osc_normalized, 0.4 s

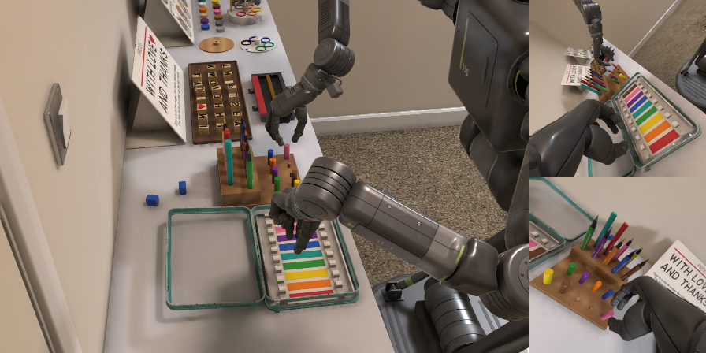R 433 -153 71, 0 0 -100, 100 5 0, 19, tips 15 30 124, 24 63 126, 7 64 126, -10 40 66, -21 39 59. L 464 263 134, 17 1 -98, -4 100 0, 20, tips 15 -29 125, 24 -64 125, 6 -64 125, -10 -41 66, -21 -39 60. Base. Camera 573 1014 851, -6 -79 -61, -100 8 -1

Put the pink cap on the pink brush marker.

[0.002, -0.001, -0.126, -0.001, 0.005, 0.002, 1.00, 0.000, 0.030, 0.000, 0.001, -0.050, 0.001, 0.000, -0.051, 0.001, 0.000, 0.000, 0.000, 0.000, 0.000, 0.000, 0.001, 0.003, -0.001, 0.000, 0.000, 0.000, 0.60, 0.000, 0.000, 0.000, 0.000, 0.000, 0.000, 0.000, 0.000, 0.000, 0.000, 0.000, 0.000, 0.000, 0.000, 0.000, 0.000, 0.000, 0.000]
